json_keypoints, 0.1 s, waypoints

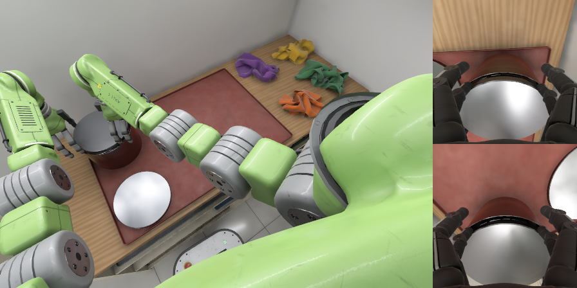R 638 40 154, -1 -1 -100, -91 42 0, 108, tips 18 -62 147, 18 62 146, -18 63 146, -18 -63 147. L 680 229 158, 0 0 -100, 100 0 0, 108, tips 18 62 147, 18 -62 147, -18 -63 146, -18 63 147. Base. Head -30 60. Camera 94 -32 784, 43 -25 -87, -50 -87 0
{"right": {"points": [639.1, 40.6, 274.3, 696.5, 13.2, 154.0, 580.0, 66.8, 154.6], "thumb": [18.5, -62.4, 146.6], "index": [18.4, 61.7, 146.4], "middle": [-18.4, 62.5, 146.4], "ring": [-18.4, -63.1, 146.8]}, "left": {"points": [679.8, 229.0, 277.6, 744.4, 229.2, 157.8, 616.0, 229.6, 157.4], "thumb": [18.4, 62.5, 146.5], "index": [18.4, -61.9, 146.8], "middle": [-18.4, -62.8, 146.5], "ring": [-18.4, 63.2, 146.5]}, "base": [0.0, 0.0, 0.000], "head": [-0.523, 1.048]}

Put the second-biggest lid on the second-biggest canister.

{"right": {"points": [639.0, 43.2, 276.7, 697.2, 16.6, 156.5, 580.2, 69.9, 156.9], "thumb": [18.5, -62.7, 146.5], "index": [18.4, 62.0, 146.3], "middle": [-18.4, 49.1, 148.3], "ring": [-18.4, -47.2, 148.8]}, "left": {"points": [679.1, 226.2, 277.7, 743.5, 225.1, 157.8, 615.0, 226.6, 157.6], "thumb": [18.4, 62.4, 146.5], "index": [18.4, -62.2, 146.7], "middle": [-18.4, -48.8, 148.5], "ring": [-18.4, 42.2, 148.5]}, "base": [-0.2, 0.2, 0.000]}
